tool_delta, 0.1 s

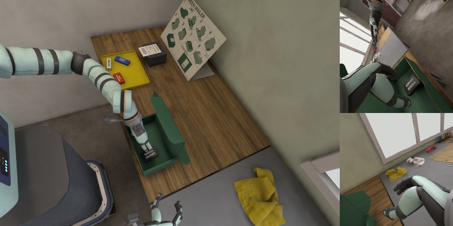R 80 588 43, 26 47 84, 91 16 -37, 47, tips 13 10 104, 18 69 106, 3 69 105. L -14 668 259, 15 98 10, -59 1 81, 58, tips 12 -4 104, 18 -75 105, 3 -75 106. Base. Camera 1557, 12 85 51, 99 -14 0

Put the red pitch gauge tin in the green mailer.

R501499501500500500501t500499500i500500500m500500500 L491565493499502489501t500500500i500499500m500500500 B500500500
